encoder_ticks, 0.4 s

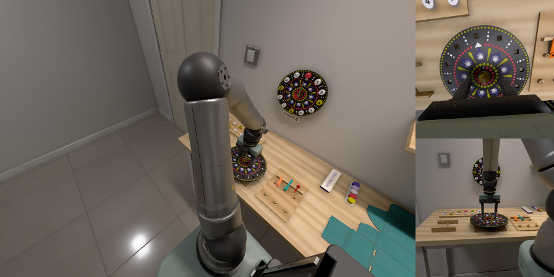R joints 16 26 -55 129 34 40 -5, 213 -340 63, 0 0 -100, -100 -1 0, 60. Torso joints 459. Base. Camera -7 97 672, 53 -46 -72, -66 -76 0
2231,2348,1428,3512,2435,2507,1989,60,459,0,0,2048

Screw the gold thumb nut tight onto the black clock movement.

2230,2347,1427,3512,2434,2508,1989,35,459,0,0,2048
